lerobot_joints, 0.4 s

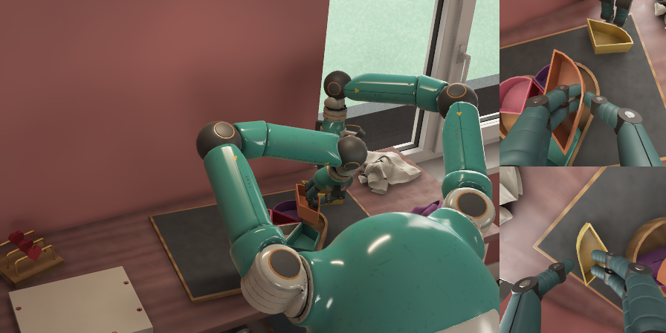R joints 147 69 -108 83 -58 84 87, 585 -217 85, -12 9 -99, -64 76 14, 22, tips 0 -20 145, 12 19 146, -12 18 146. L joints 149 32 -85 113 -100 86 1, 457 -104 106, 51 -8 -86, -36 -92 -13, 0, tips 0 8 145, 12 -7 146, -12 -7 146. Torso joints 226. Base. Camera -900 895 1211, 74 -43 -52, -48 -87 5
{"right_j1.pos": 147.2, "right_j2.pos": 68.5, "right_j3.pos": -108.5, "right_j4.pos": 82.9, "right_j5.pos": -57.8, "right_j6.pos": 83.8, "right_j7.pos": 87.5, "right_grip.pos": 17, "right_thumb_x.pos": 0.0, "right_thumb_y.pos": -20.0, "right_thumb_z.pos": 145.3, "right_index_x.pos": 11.5, "right_index_y.pos": 19.2, "right_index_z.pos": 146.3, "right_middle_x.pos": -11.5, "right_middle_y.pos": 18.4, "right_middle_z.pos": 146.1, "left_j1.pos": 149.1, "left_j2.pos": 31.6, "left_j3.pos": -84.7, "left_j4.pos": 112.5, "left_j5.pos": -99.9, "left_j6.pos": 85.7, "left_j7.pos": 1.2, "left_grip.pos": 0, "left_thumb_x.pos": 0.0, "left_thumb_y.pos": 7.6, "left_thumb_z.pos": 144.7, "left_index_x.pos": 11.5, "left_index_y.pos": -7.5, "left_index_z.pos": 146.3, "left_middle_x.pos": -11.5, "left_middle_y.pos": -7.0, "left_middle_z.pos": 146.0, "t1.pos": 226.4, "forward.pos": 0.0, "left.pos": 0.0, "turn_left.pos": 0.0}

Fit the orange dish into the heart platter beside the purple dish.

{"right_j1.pos": 147.2, "right_j2.pos": 68.5, "right_j3.pos": -108.5, "right_j4.pos": 83.0, "right_j5.pos": -57.8, "right_j6.pos": 83.7, "right_j7.pos": 87.5, "right_grip.pos": 17, "right_thumb_x.pos": 0.0, "right_thumb_y.pos": -19.4, "right_thumb_z.pos": 144.9, "right_index_x.pos": 11.5, "right_index_y.pos": 19.3, "right_index_z.pos": 146.2, "right_middle_x.pos": -11.5, "right_middle_y.pos": 18.5, "right_middle_z.pos": 146.1, "left_j1.pos": 148.5, "left_j2.pos": 30.3, "left_j3.pos": -84.0, "left_j4.pos": 113.2, "left_j5.pos": -101.4, "left_j6.pos": 83.4, "left_j7.pos": -2.9, "left_grip.pos": 0, "left_thumb_x.pos": 0.0, "left_thumb_y.pos": -16.3, "left_thumb_z.pos": 130.7, "left_index_x.pos": 11.5, "left_index_y.pos": 11.3, "left_index_z.pos": 136.8, "left_middle_x.pos": -11.5, "left_middle_y.pos": 11.8, "left_middle_z.pos": 136.2, "t1.pos": 226.4, "forward.pos": 0.0, "left.pos": 0.0, "turn_left.pos": 0.0}
